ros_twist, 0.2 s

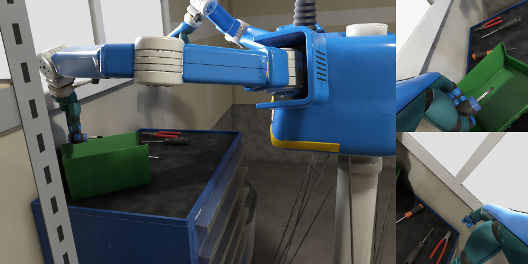R 497 -110 319, 0 0 -100, 100 0 0, 96, tips 15 -12 123, 21 106 124, 4 106 125. L 642 326 171, -14 15 -98, -64 74 20, 27, tips 15 -26 124, 20 -68 125, 4 -68 125. Camera -3 1090 461, 33 -89 -31, -94 -33 -7

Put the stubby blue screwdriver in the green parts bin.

right_twist: {linear: {x: 0.000, y: 0.000, z: 0.000}, angular: {x: 0.00, y: 0.00, z: 0.00}}
right_gripper: {position: 0.096}
right_thumb: {thumb_x: 0.000, thumb_y: 0.000, thumb_z: 0.000}
right_index: {index_x: 0.000, index_y: 0.000, index_z: 0.000}
right_middle: {middle_x: 0.000, middle_y: 0.000, middle_z: 0.000}
left_twist: {linear: {x: 0.002, y: 0.001, z: -0.012}, angular: {x: 0.04, y: 0.03, z: -0.02}}
left_gripper: {position: 0.012}
left_thumb: {thumb_x: -0.006, thumb_y: -0.003, thumb_z: -0.003}
left_index: {index_x: 0.000, index_y: 0.000, index_z: 0.000}
left_middle: {middle_x: 0.000, middle_y: 0.000, middle_z: 0.000}
